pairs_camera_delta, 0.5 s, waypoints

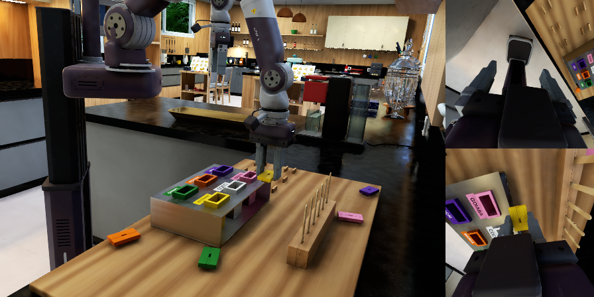R 111 56 855, -5 96 27, 87 17 -46, 33. L -16 -272 1230, -6 96 27, 21 27 -94, 94. Base. Camera 404, 6 -96 -27

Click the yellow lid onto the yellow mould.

R: position x=-97 y=-4 z=-85 rotation rx=-0.3 ry=-1.4 rz=+0.5 grip=-11 | L: position x=+0 y=+0 z=+0 | base forward=+0 left=+0 turn_left=+0.0
